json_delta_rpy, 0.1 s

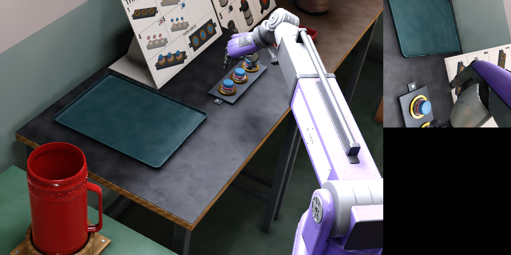R 403 -619 142, 0 -42 -91, 97 21 -9, 33, tips 15 12 122, 15 83 123, 6 37 87, -9 31 79, -18 32 70. Base. Camera 246 951 1200, 13 -76 -64, -96 -25 10

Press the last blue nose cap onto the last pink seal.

{}
